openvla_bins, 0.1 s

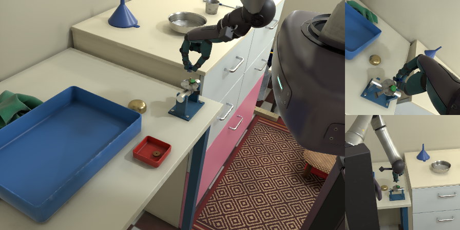R 52 -139 918, -22 72 66, -84 -48 25, 5, tips 15 35 124, 24 54 126, 7 56 125, -10 41 61, -22 40 56. Camera 1373, 7 -79 -61

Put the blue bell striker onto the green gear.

128 128 128 128 128 128 0 128 128 128 128 128 128 128 128 128 128 128 128 128 128 128
